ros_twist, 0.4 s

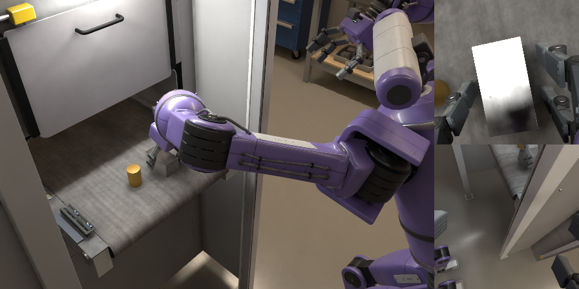R 370 -86 310, 33 66 -68, 87 -48 -4, 128. L 661 294 39, 36 0 -93, 0 -100 0, 79. Camera -137 889 904, 53 -56 -64, -73 -69 -1

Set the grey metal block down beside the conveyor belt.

right_twist: {linear: {x: 0.000, y: 0.000, z: 0.000}, angular: {x: 0.00, y: 0.00, z: 0.00}}
right_gripper: {position: 0.128}
left_twist: {linear: {x: 0.000, y: 0.000, z: -0.001}, angular: {x: 0.00, y: 0.00, z: 0.00}}
left_gripper: {position: 0.039}
